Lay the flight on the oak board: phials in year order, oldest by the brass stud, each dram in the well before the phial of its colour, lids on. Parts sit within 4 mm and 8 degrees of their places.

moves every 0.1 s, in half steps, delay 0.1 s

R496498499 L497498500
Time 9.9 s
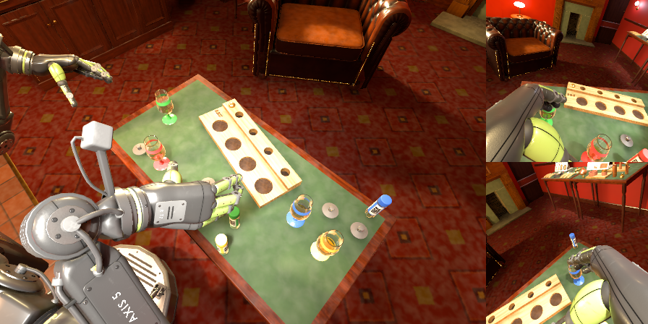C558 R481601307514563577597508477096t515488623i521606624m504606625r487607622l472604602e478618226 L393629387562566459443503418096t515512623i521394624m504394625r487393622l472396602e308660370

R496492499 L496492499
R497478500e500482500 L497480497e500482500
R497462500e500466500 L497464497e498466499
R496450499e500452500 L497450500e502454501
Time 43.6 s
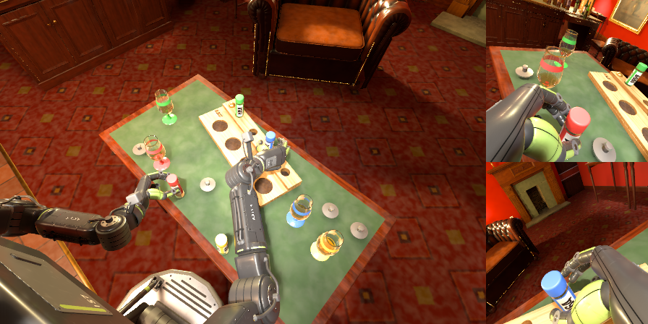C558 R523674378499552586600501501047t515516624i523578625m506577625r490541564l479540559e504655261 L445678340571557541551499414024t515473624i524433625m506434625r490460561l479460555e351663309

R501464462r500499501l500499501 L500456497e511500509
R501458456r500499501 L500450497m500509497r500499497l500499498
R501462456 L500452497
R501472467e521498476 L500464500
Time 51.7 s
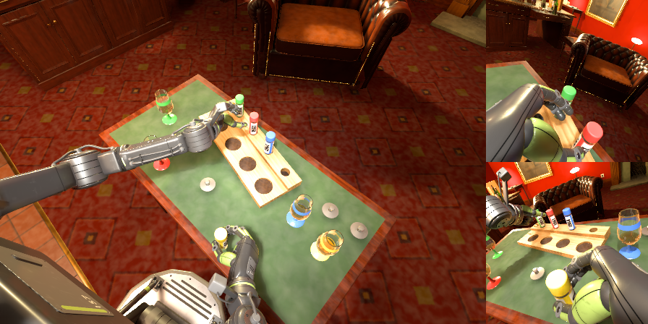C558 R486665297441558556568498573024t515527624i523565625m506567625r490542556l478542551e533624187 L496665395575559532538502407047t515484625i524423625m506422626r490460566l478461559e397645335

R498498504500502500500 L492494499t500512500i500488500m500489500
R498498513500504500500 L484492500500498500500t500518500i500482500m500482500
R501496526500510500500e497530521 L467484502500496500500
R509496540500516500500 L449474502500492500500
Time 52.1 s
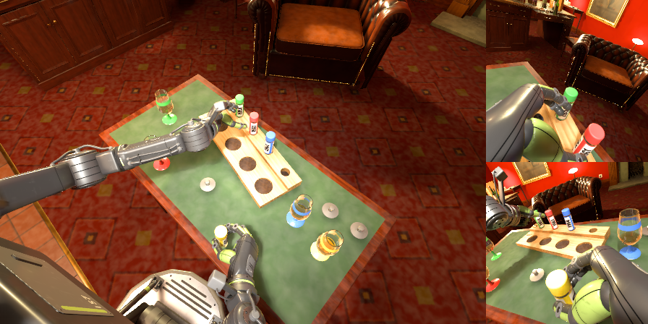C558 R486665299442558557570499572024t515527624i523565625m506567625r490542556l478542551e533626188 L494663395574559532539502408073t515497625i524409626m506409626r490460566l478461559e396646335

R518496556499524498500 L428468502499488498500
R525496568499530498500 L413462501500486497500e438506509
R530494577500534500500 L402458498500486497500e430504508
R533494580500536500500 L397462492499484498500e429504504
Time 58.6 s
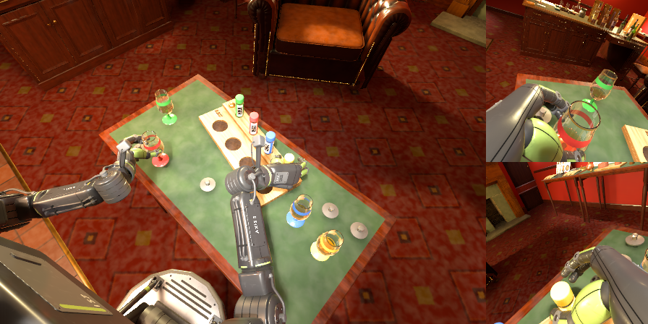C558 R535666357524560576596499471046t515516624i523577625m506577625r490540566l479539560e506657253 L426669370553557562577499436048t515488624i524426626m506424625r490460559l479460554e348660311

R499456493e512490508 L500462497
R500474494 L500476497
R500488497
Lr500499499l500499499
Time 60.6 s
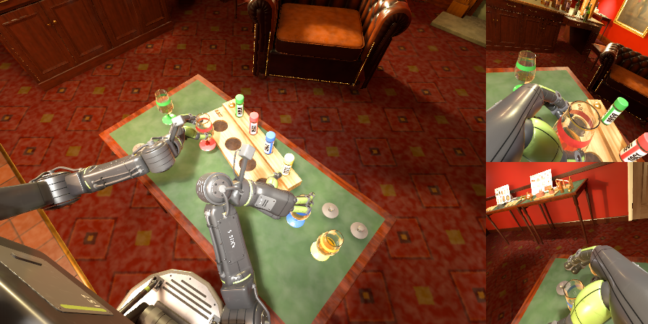C558 R531651323557558558572499430082t515498624i523595625m506595625r490540566l479539560e499662250 L469663384570558543553499415048t515488625i523426625m506424625r490457556l478458551e376658325

R496560453500530497500e444526475 L586504525500520500500e557478519
R502552472500524497500e450518485 L568510520500516500500e546482513
R505540485502516499500e461510495 L547514512500510500500e532488506
R507524496500508500500 L524514506500506500500
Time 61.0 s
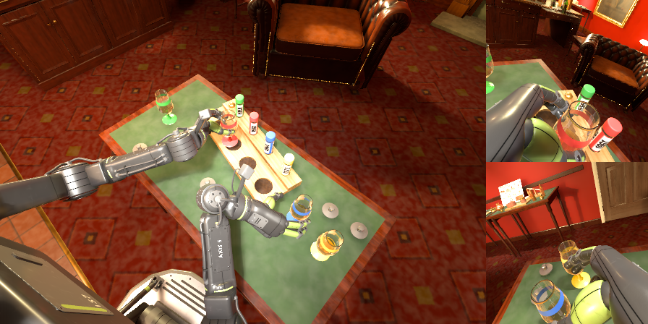C558 R531663314568557546556499417082t515498624i523595625m506595625r490540566l479539560e487668245 L487665389574558533542499409048t515488625i523426625m506424625r490457556l478458551e389653330

R506512500500504500500 L508510501
hold
L499498498
hold
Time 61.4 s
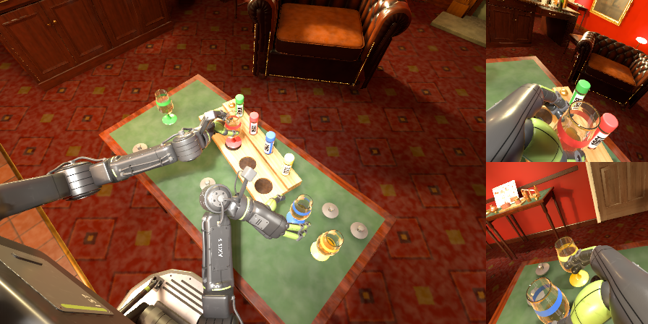C558 R532666314570557544554499416082t515498624i523595625m506595625r490540566l479539560e484669245 L489667390575558532540499408048t515488625i523426625m506424625r490457556l478458551e391652330

hold
hold
R505506503t500505500i500494500m500495500 L497500497
R512514508 L497504497
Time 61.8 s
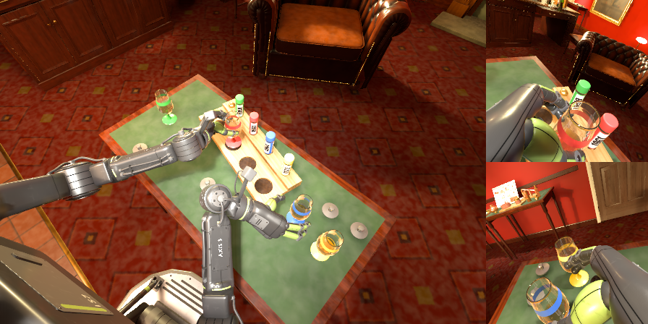C558 R533666314570557544554499416082t515498624i523595625m506595625r490540566l479539560e484669245 L489667390575558532540499408048t515488625i523426625m506424625r490457556l478458551e391652330

R519524513498500501500t500505500m500495500 L497506497
R524532519t500505500i500498500r500500499 L497506497
R523530517t500501500m500499500r500501500 L497512497
R519522513 L499516498
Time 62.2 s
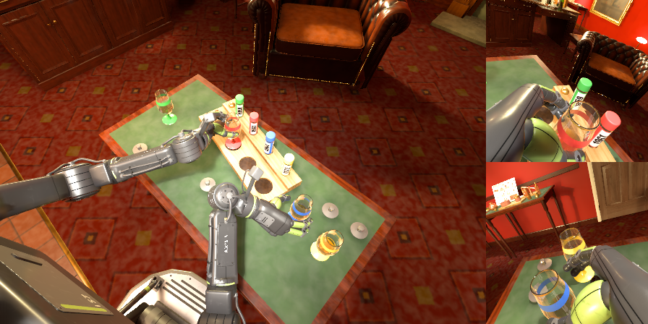C558 R537672318569557543554499416070t515505624i523589625m506590625r490540566l479539560e485668246 L489669389575558532540499408048t515488625i523426625m506424625r490457556l478458551e391653329

R512514508501498502500t500499500 L499514498
R508508503 L499508498
hold
R502498499
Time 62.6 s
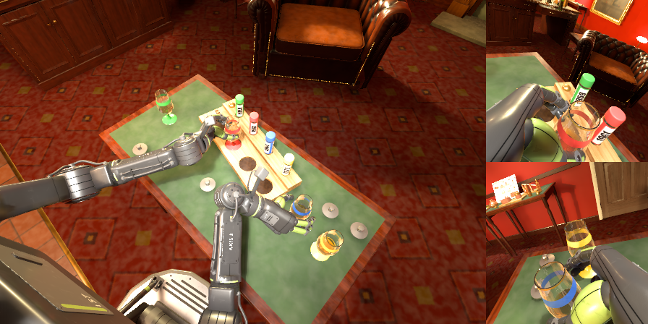C558 R540675320569558544554499416070t515504624i523589625m506590625r490541566l479539560e486668247 L489673390575558532540499408048t515488625i524426625m506424625r490457556l478458551e391654328

hold
L499498498
hold
hold
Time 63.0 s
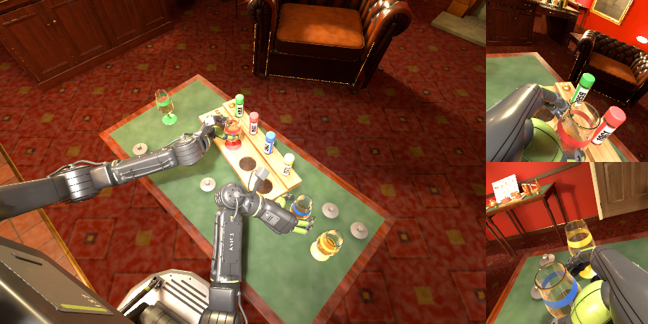C558 R540675320569558544555500416070t515504624i523589625m506590625r490541566l479539560e486668247 L489673390575558532540499408048t515488625i524426625m506424625r490457556l478458551e391654328

L497498497
hold
hold
hold
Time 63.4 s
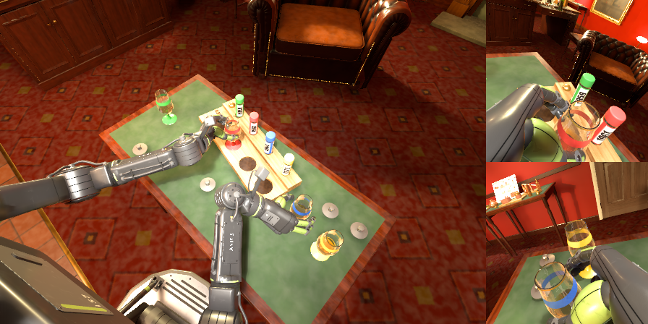C558 R540675320569558544555499416070t515504624i523589625m506590625r490541566l479539560e486668247 L489673389575558532540499408048t515488625i524426625m506424625r490457556l478458551e390654328

Rt500505500i500494500m500495500 Lt501490499i500504499m500505499
Lt499500500i500501500m500501500
Rt500505500i500495500m500495500 Lt500502500i500498500m500498500
Rt500505500i500495500m500495500 Lt500504500i500496500m500496500
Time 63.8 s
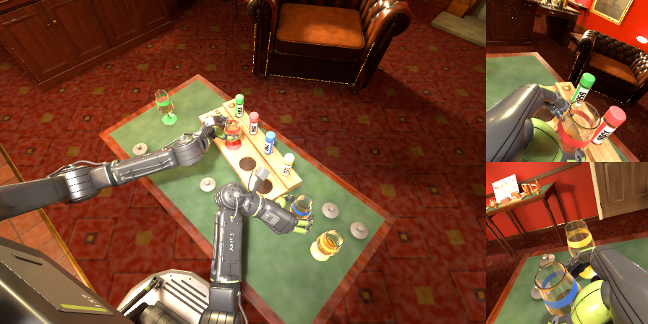C558 R540675320569558544555499416062t515508624i523584625m506586625r490541566l479539560e486668247 L489673389575558532540499408050t515489625i524426625m507424625r490457556l478458551e390654328

Rt500504500i500495500m500495500 Lt500509500i500486500m500488500r500501502l500501501
Rt500504500i500495500m500495500 Lt500510500i500485500m500487500r501503503l501502505
Rt500499500i500495500m500495500 L499498498t500505500i500489500r500501505l500501503
Rt500499500i500495500m500495500 Lm500496500r500501503l501501506
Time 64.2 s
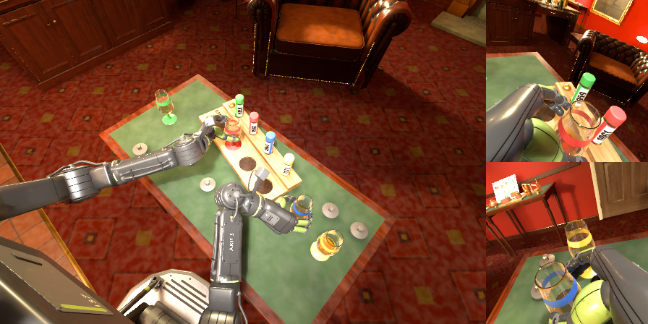C558 R540675320569558544555499416052t515512624i523578625m506580625r490541566l479539560e486668247 L488673389575558532540499408072t515498625i524411625m507411625r490459558l478460554e390654328

Ri500495500m500495500 Lt500498500r500499505l500501504
Rt500505500i500499500m500499500 Lr500501505
Rt501513499i500498500m500498499r500500497l500501498 Lr500501505l500500502
Rt501520498i500495499m500495498l501500497 Lr500500502l501500501
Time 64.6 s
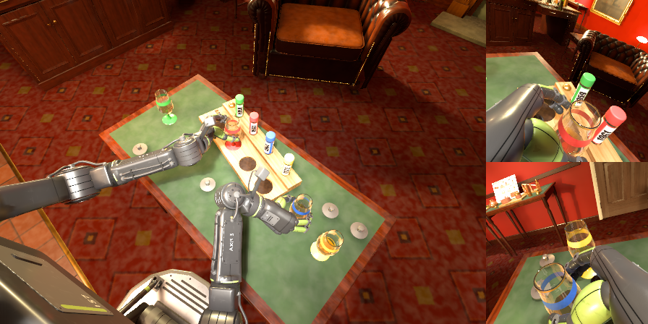C558 R540675320569558544554499416051t515511624i523575625m506577626r490541566l479539560e486668247 L489673389575558532540499408073t515497625i524410625m507409625r490459564l478461558e390654328

R499494498i499493499m500493498r500500497l501501497 L496494498r500500501
R499488498t501519497i499490498m500490498r500500497l501501497 L489488494
R499474498r500500497 L477476489
R499460498r500500497l500500498 L461462483
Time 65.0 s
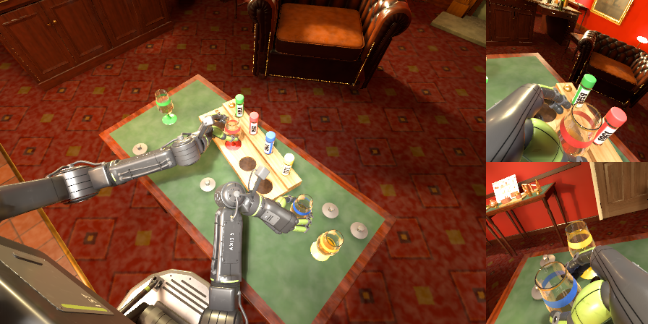C558 R540674320569558544555499416048t515514624i523576625m506577625r490541562l479540556e486668247 L487671389575558532540499408073t515497625i524410625m507409625r490460566l479461559e389654328

R499450498r500500497l500500498e513492515 L453454480e455498510
R499448498e516490515 L452452478
R499456498r500501497l500501498 L460458482
R499472498 L474472488
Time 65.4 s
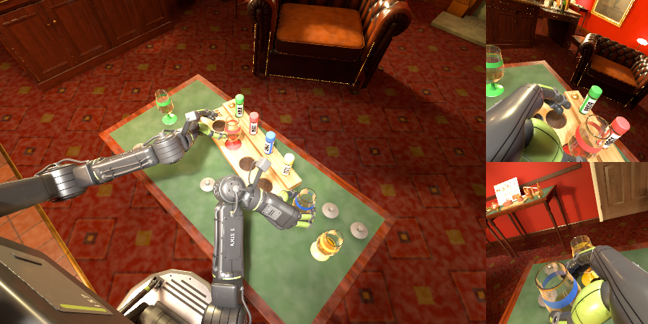C558 R540664320569558544555500416048t515514624i524575625m506577625r490541559l479540553e488666250 L477662384575558532540499408073t515497625i524410625m507409625r490460566l479461559e381654329

R500484497 L486484493
Rr500501498l500501498
hold
L500496497502500499500
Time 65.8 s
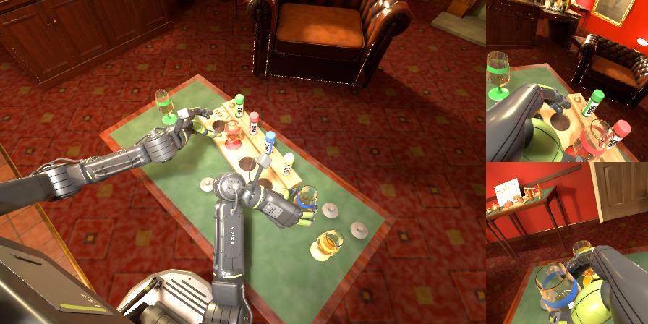C558 R540661320569558544555500416048t515514624i524575625m506577625r490542556l478542551e488666251 L475660384575558532540499408073t515497625i524410625m507409625r490460566l479461559e378654330

hold
hold
R492494507500498500500 L490498495500498500500t500505500i500495500m500495500
R486490515500492500500 L476500494500496500500
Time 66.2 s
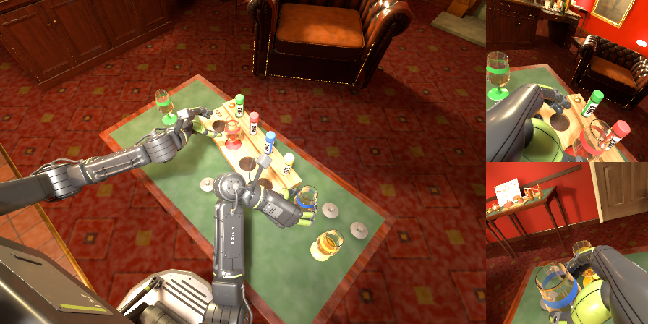C558 R540661320569558544555500416048t515514624i524575625m506577625r490542556l478542551e488666251 L475659383575557532540499408073t515497625i524410625m507409625r490460566l479461559e378654330

R477482528500484500500 L458500497500492500500
R469478538500476500500 L439500503500490500500
R460476551500470500500 L419502507500486500500e442502495
R454478559498466501500 L404504512500482500500e432498493
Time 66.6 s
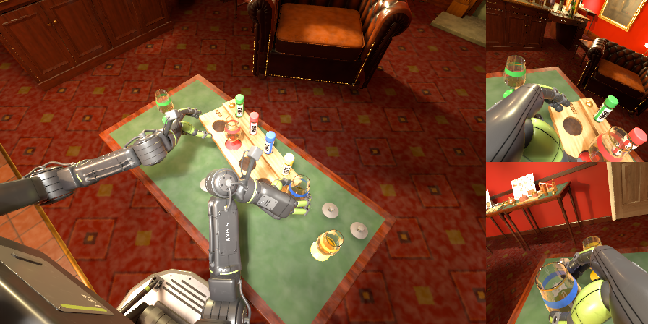C558 R535658327562558553566499425048t515514624i524575625m506577625r490542556l478542551e488665253 L464660384573558537546499411082t515502625i524405625m507404625r490460566l479461559e372656328

R450480565498462501500 L400504516500480500500e431496488
R449486566500460500500 L400504519502480499500e433492487
R450494565500462500500 L402506525502480499500e434488489
R452500566500462500500 L406504535500480500500e440484492
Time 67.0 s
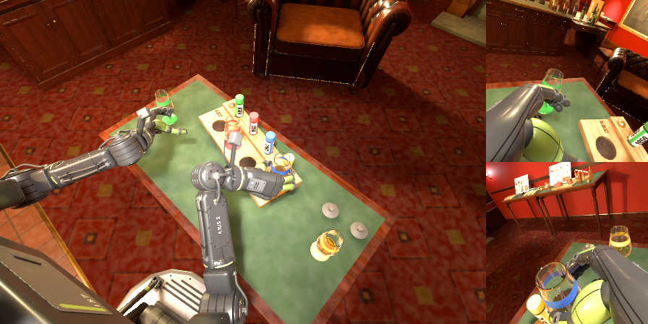C558 R523655343544559567584499446048t515514624i524575625m506577625r490542556l478542551e487664256 L442661388567557547558499419082t515502625i524405625m507404625r490460566l479461559e356655326

R452506566501462502500 L415504548500480500500e453482498
R450514565500460503500e519490513 L422504560501480502500
R455522561498462501500e533486511 L436504567501482502500
R462528554500466500500e527488506 L452504569500482500500
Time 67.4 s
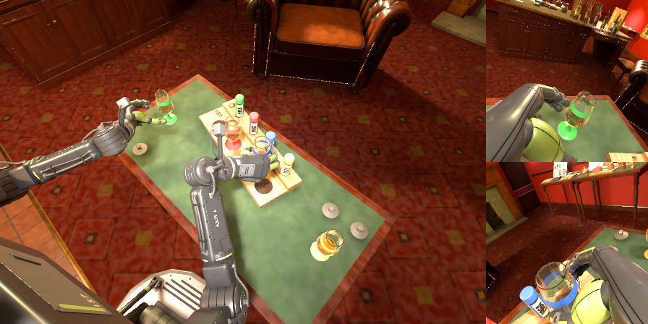C558 R511658358523560577596499472048t515514624i524575625m506577625r490542556l478542551e488662259 L424663400559557557569499428082t515502625i524405625m507404625r490460566l479461559e345651325

R470530542501472502500 L468506560500486500500
R480530528500476503500 L481510546500490500500
R488526513500484500500 L494510529
R495518504 L502508514501496502500
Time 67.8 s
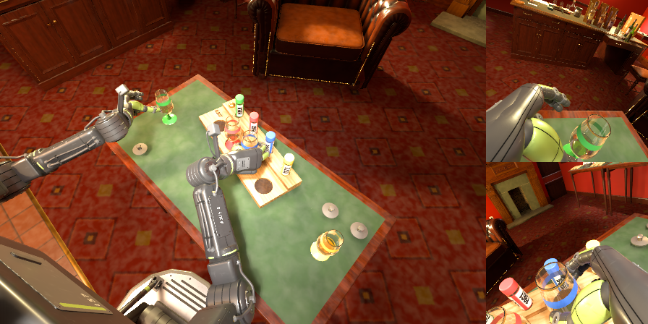C558 R505665367508560579600499491048t515514624i524575625m506577625r490542556l478542551e491661260 L417665413554557562576499435082t515502625i524405625m507404625r490460566l479461559e346649327

R499508498500498500500
L503498497
R502498496
hold
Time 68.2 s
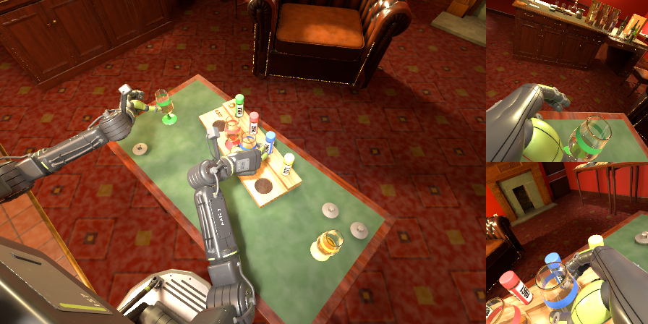C558 R504667368506560580600499493048t515514624i524575625m506577625r490542556l478542551e491661259 L418666414553557562576500436082t515502625i524405625m507404625r490460566l479461559e348650328

hold
hold
hold
L503496497
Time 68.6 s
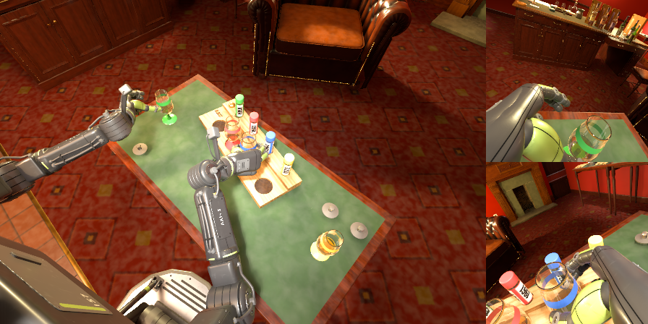C558 R504667368506560580600499493048t515514624i524575625m506577625r490542556l478542551e491661259 L418666414553557563576500436082t515502625i524405625m507404625r490460566l479461559e348650328

hold
hold
hold
R502500499 L504502502t500496500i500505500m500505500
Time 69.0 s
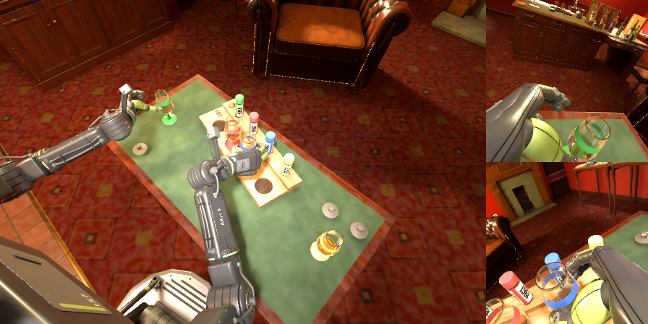C558 R505667368506560580600499493048t515514624i524575625m506577625r490542556l478542551e491661259 L418666414553557562576500436082t515502625i524405625m507404625r490460566l479461559e349650328

R502502499t503519498r499501500 L508508506
R500504497501500502500 L516516512i500505500m500505500
R502504496 L523522520t500497500
R503506497 L524524521t500496500i500502500m500502500
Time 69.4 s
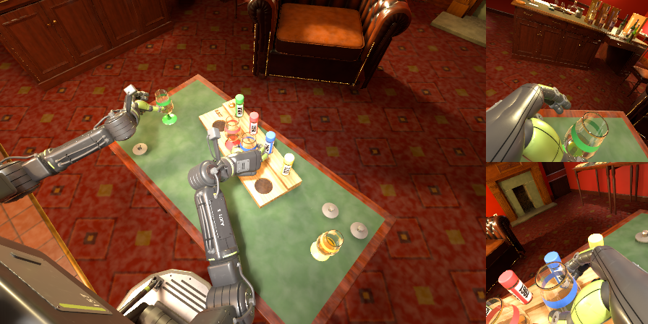C558 R504668368506560580600500493048t516513625i524575625m506577625r490543556l478542551e491661259 L421669417553557562576500435073t515498625i524410625m507410625r490460566l479461559e351651328

R502508499 L521522518t500498500i500501500m500501500
R500512497 L515518514t500496500i500503500m500503500
R499514496 L512514511t500501500i500499500m499500500
R499510496t500519497 L508508506t500501500i500499500m500499500
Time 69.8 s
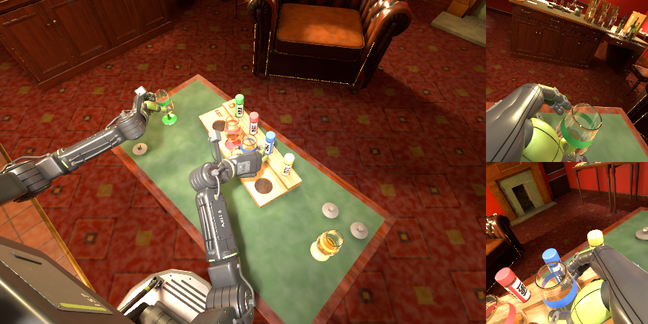C558 R505671368506560580600500493048t516513625i524575625m506577625r490543556l478542551e491662258 L425674422553557563576500436067t515494625i524412625m507412625r490460566l479461559e357652329

R500506497 L504504502m500499500
hold
hold
hold
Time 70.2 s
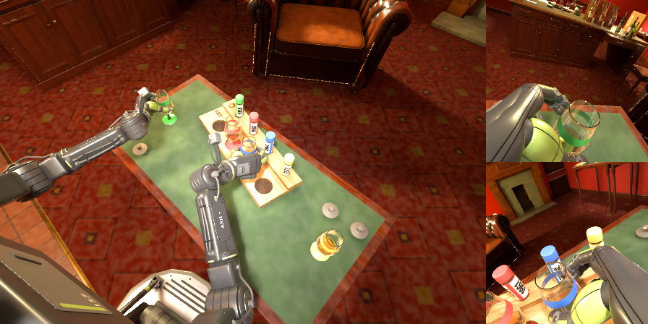C558 R505672368506560580600500493048t516513625i524575625m506577625r490543556l478542551e491662258 L425676422553557563576500436070t515496625i524411625m506411625r490460566l479461559e359652329

R500498497t500510499i500495499m500495499 Lt500497500i500505500m500505500
Rt501500500i500499500m500499500
Rt500498500i500502500m500502500 Lt500497500i500505500m500505500
Rt500496500i500505500m500504500 Lt500497500i500505500m500505500
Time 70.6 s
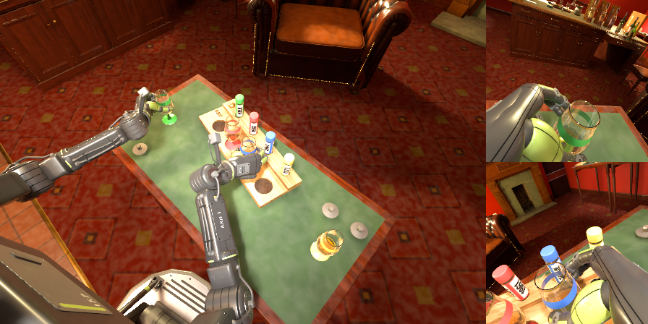C558 R505672368506560580600500493050t516512625i524576625m506577625r490543556l478542551e491662258 L425676422553557563576500436063t515494625i524415625m506415625r490460566l479461559e359652329

Rt500491500i500512500m500511500r500499502l500499501 Lt500497500i500505500m500505500
Rt500490499i500513500m500512500r501497503l501497503 Lt500497500i500505500m500505500
Rt499494500r500498506l500499504 Lt500497500i500505500m500505500
Rt499499500r500499504l500499503 Lt500496500i500505500m500505500
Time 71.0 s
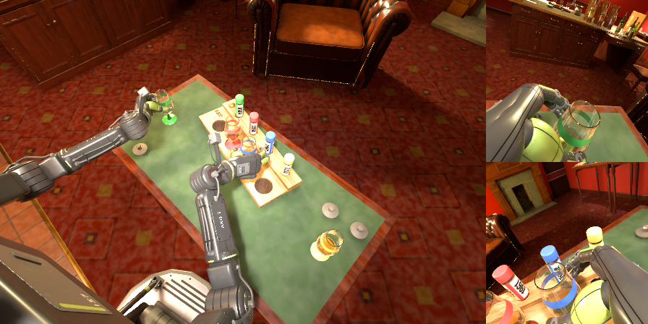C558 R505672368506560580600500493071t516503624i524588625m506588625r490541558l478540553e491662258 L425676422553557563577500436055t515490625i524421625m506421626r490460566l479461559e359652329

Rm500501500l500500506 Lt500496500i500505500m500502500
Rr500500502 Lt500501500i500505500m500500499
Rr500500502 Lt500499500i500501500m500502500
Rr500500502 Lt500492499i499503499m500505499r500500499
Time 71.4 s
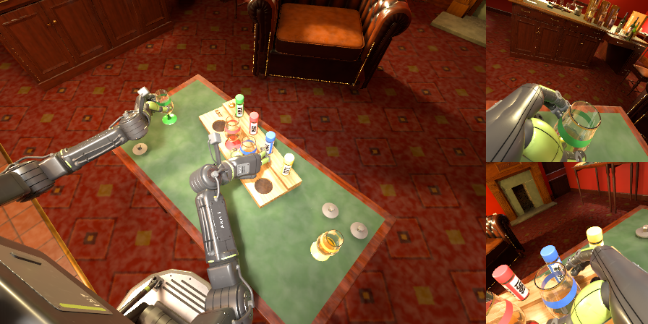C558 R505672368506560580600500493073t515503625i524590625m506590625r490540562l478539559e491662258 L425676422553557563577500436051t515490625i524426626m506422625r490460566l479461559e359652329

Rr500500502 Lt501484498i499506498m500508498r500500497l500500497
Rr500500502 Lt501481498i499508499m500509498
R502494493r500500502 L502494499i499508499m500509498r500500497
R501488486 L502486499t501482498i499510499m500510498r500500497l501499498
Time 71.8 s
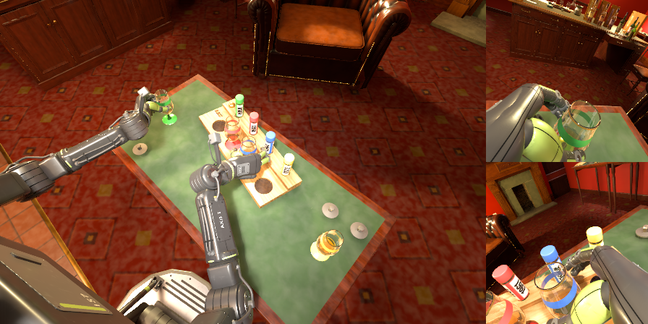C558 R505672368506560580600500493073t515503625i524590625m506590625r490540565l478540559e491662258 L425676422553557563577500436048t515487624i524426625m506423625r490460563l479460557e359652329

R499478474 L500474497l501499498e496490511
R498464459e521502482 L500458497r500500497l501499498
R498454449e540496478 L500450497i499509498r500500497l500500498
R498452446e538494480 L502448496
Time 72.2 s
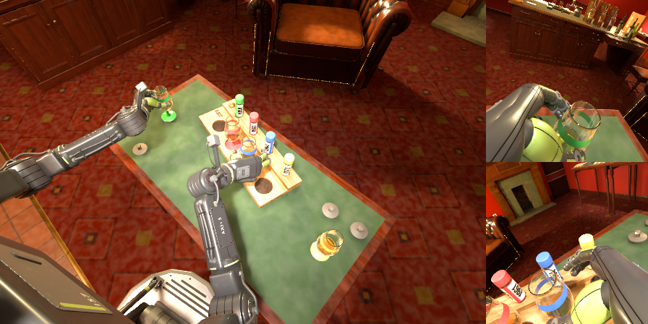C558 R504666361506560580600500493073t515503625i524590625m506590625r490540566l478540559e493663255 L425670423553557563576500436047t515488625i524426626m506424625r490460560l479459554e358651331

R500458455 L500456497t502481497r500499497l500500498
R499470469 L500468500
R500484482 L502482499
Lr499499499l500499499
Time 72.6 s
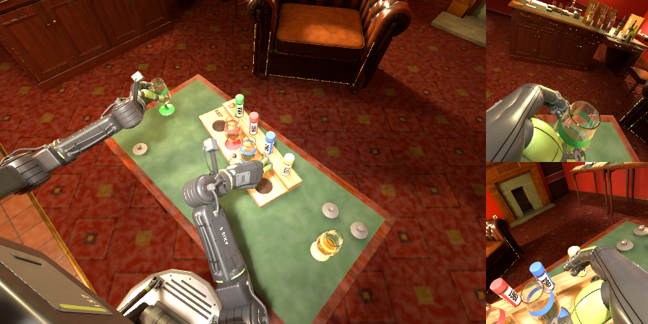C558 R504659353506560580600500493073t515503625i524590625m506590625r490540566l478540559e498662251 L425662423553557563577500436047t515488624i524426625m506424625r490459557l479459552e358649333

hold
hold
R505494490500502500500t500495500i500505500m500505500 L505496496r500498499
R513492478 L509496495
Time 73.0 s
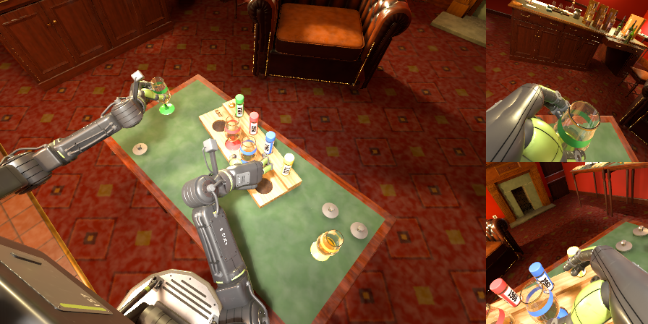C558 R504659353506560580600500493073t515503625i524591625m506591625r490540566l478540559e498663250 L426662423553557563577500436047t515488624i524426625m506424625r490458556l478458551e358648333

R524490460500506500500 L517496493500502500500
R535486446500510500500e521502466 L526496490500506500500
R544482429502512499500e527502455 L538496488500508500500
R552480417502514499500e528502444 L546498486500508500500
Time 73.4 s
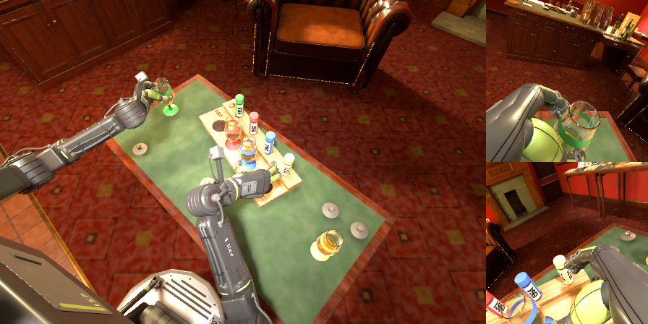C558 R510656344511560579599499487082t515498625i524595625m506595625r490540566l478540559e501663245 L430662421555557561575500433047t515488624i524426625m506424625r490457556l478458551e360649333

R555484411500516500500e525500438 L555498484500510500500
R557486410501516502500e525496435 L561498484500512500500
R555490411503516500500e524494431 L563498484500512500500
R555492411502518499500e523490426 L565498483498512501500
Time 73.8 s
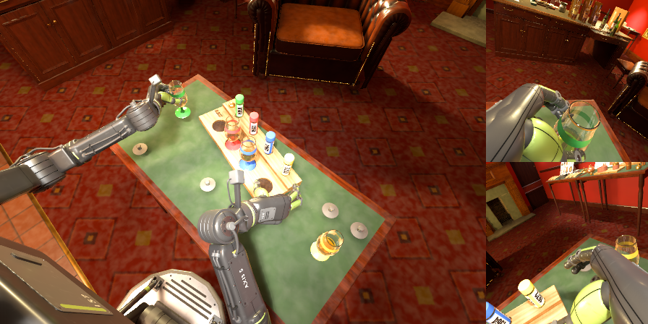C558 R523653325519559578597500476083t515498625i524595625m506595625r490540566l478540559e507663231 L443662419559557556569499428047t515488624i524426625m506424625r490457556l478458551e367649334

R555494411499516498500e521484423 L565498483498512501500
R557496410500516500500e521480418 L566498482500512500500
R557500410502516499500e517474416 L566500482500512500500
R555502411502518499500e514470413 L564498481500512500500
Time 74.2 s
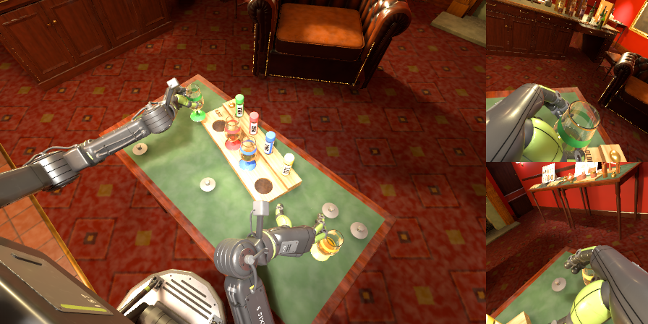C558 R535652305529559576594500465083t515498625i524595625m506595625r490540566l478540559e512660214 L457663415564558551563499422047t515488624i524426625m506424625r490457556l478458551e375649335

R551506415500516500500e508466416 L558500484500512500500
R546514422500514500500e502466421 L552502486500510500500
R534522441502512499500e494474439 L543506489499508498500
R524532460500512497500e488486460 L535506491499508498500
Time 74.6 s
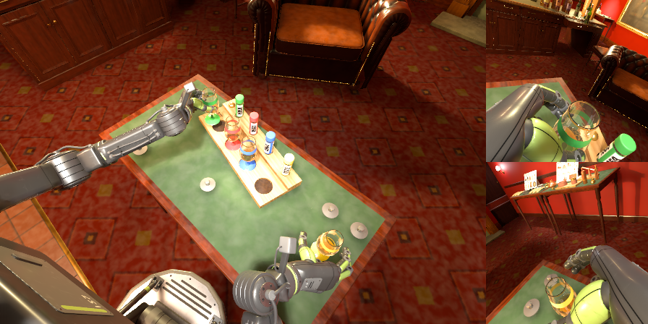C558 R547655288537558573589500455083t515498625i524595625m506595625r490540566l478540559e514653195 L470664412567559545556499417047t515488624i524426625m506424625r490457556l478458551e384648335

R517540483499510498500 L523510493500506500500
R511544498500508500500 L516512494
R507534508 L507510496500502500500
R505518509500502500500 L502504499
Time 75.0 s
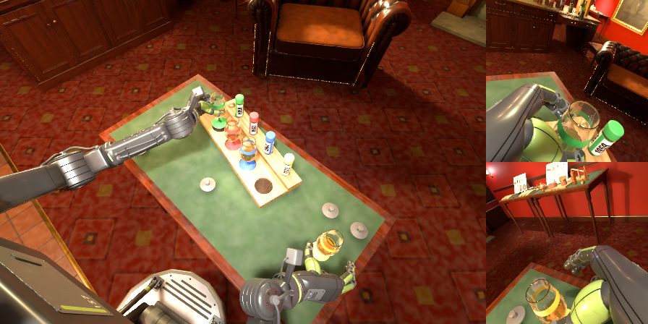C558 R551664285542558570586499449083t515498625i524595625m506595625r490540566l478540559e511652190 L476666411569559543553499415047t515488624i524426625m506424625r490457556l478458551e388648335

hold
L496498498
R496498498
hold
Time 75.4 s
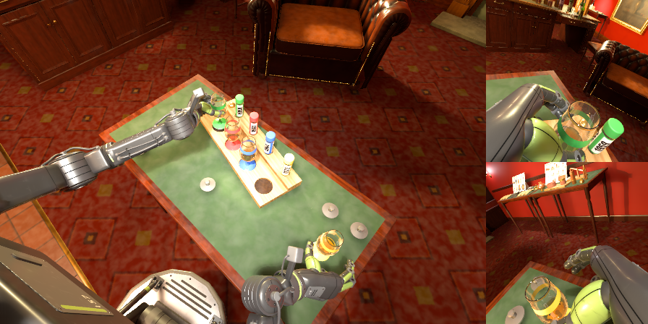C558 R552666286542558570586499449083t515498625i524595625m506595625r490540566l478540559e510653191 L476667410569559542553499415047t515488624i524426625m506424625r490457556l478458551e388648335

hold
hold
L497498500
L496498501
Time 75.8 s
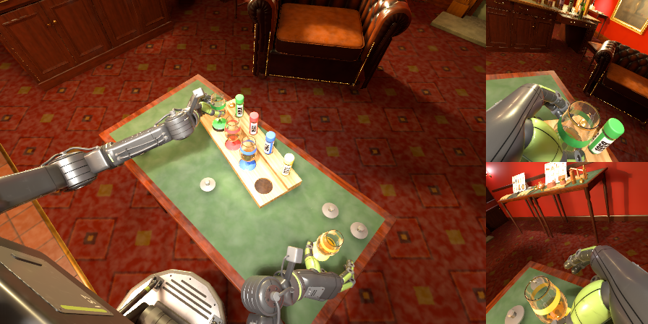C558 R552666286542558570586499449083t515498625i524595625m506595625r490540566l478540559e510653191 L476667410569559542553499415047t515488624i524426625m506424625r490457556l478458551e388648335

R497496500
hold
R497498500
hold
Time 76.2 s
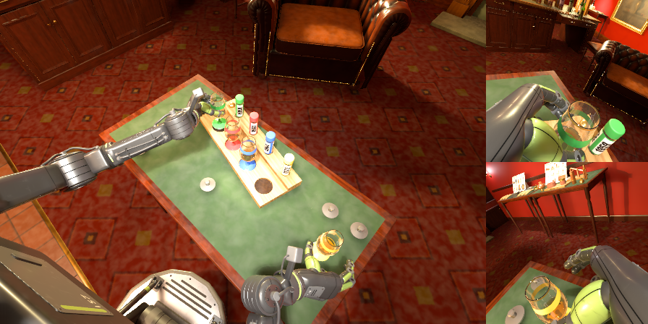C558 R552666286542558570586499449083t515498625i524595625m506595625r490540566l478540559e510653191 L476667411569559542553499415047t515488624i524426625m506424625r490457556l478458551e388648335

R498502504t500504500i500494500m500495500 L497498500
R501508510 L497502500
R507518517499502498500m500495500 L499504498
R514526528t500503500e504514529 L499506498
